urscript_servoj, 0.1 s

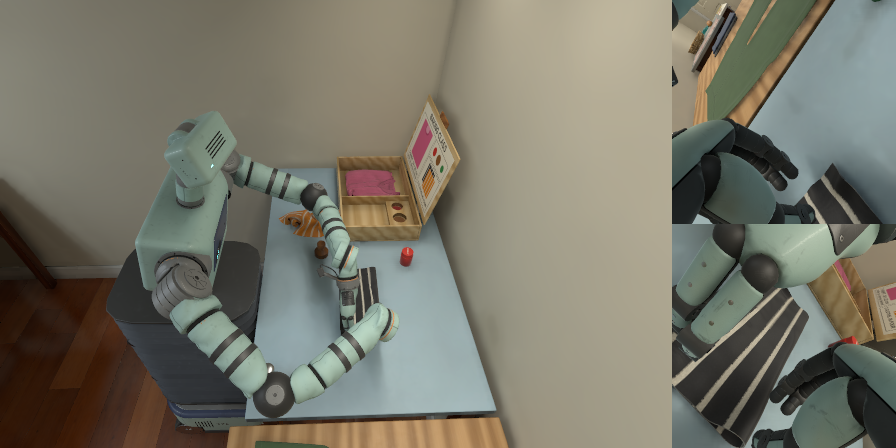R joints 57 51 -38 88 112 -80 -33, 569 -174 58, 18 -1 -98, 6 100 0, 24, tips 12 21 105, 18 58 105, 3 57 105. L joints 80 15 -64 81 87 -67 3, 482 -159 57, 14 0 -99, -2 100 0, 23, tips 13 -22 105, 18 -57 105, 3 -57 105. Torso joints 187. Base. Camera 411 -762 1042, 3 72 -70, 100 -3 2
servoj([0.9957, 0.8945, -0.6589, 1.5390, 1.9490, -1.3954, -0.5721]) # right
rq_move(179) # right
set_thumb([0.012, 0.021, 0.105]) # right
set_index([0.018, 0.058, 0.105]) # right
set_middle([0.003, 0.057, 0.105]) # right
servoj([1.3983, 0.2616, -1.1097, 1.4067, 1.5108, -1.1692, 0.0556]) # left
rq_move(182) # left
set_thumb([0.013, -0.022, 0.105]) # left
set_index([0.018, -0.057, 0.105]) # left
set_middle([0.003, -0.057, 0.105]) # left
set_torso([0.187])
set_base([0.000, 0.000, 0.0000])

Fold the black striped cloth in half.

servoj([0.9928, 0.8868, -0.6609, 1.5257, 1.9490, -1.3946, -0.5815]) # right
set_thumb([0.012, 0.020, 0.105]) # right
servoj([1.3907, 0.2574, -1.1096, 1.3987, 1.5108, -1.1662, 0.0475]) # left
set_index([0.018, -0.058, 0.105]) # left
set_torso([0.189])
set_base([0.000, 0.000, -0.0001])
